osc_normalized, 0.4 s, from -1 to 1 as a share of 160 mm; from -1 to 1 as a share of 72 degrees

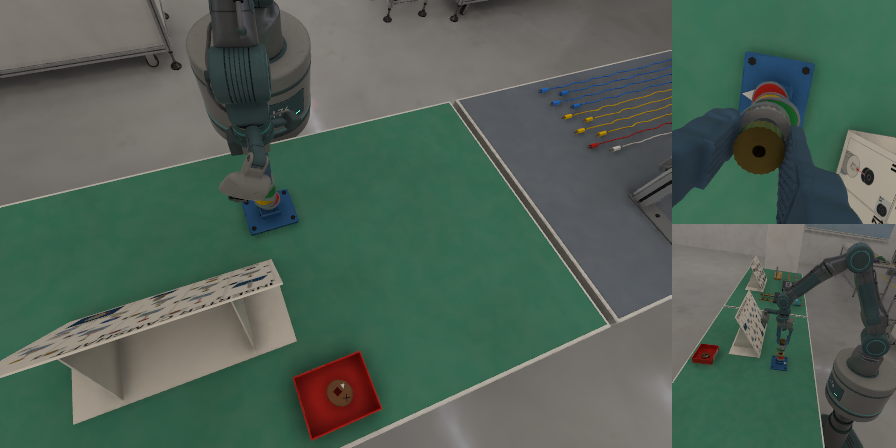R 441 -232 169, 0 1 -100, 91 -41 -1, 33. Base. Camera 828 -401 746, -33 34 -88, 62 78 7

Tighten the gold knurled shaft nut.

[-0.076, -0.052, -0.001, -0.006, 0.004, -0.714, 0.99, 0.000, 0.000, 0.000]
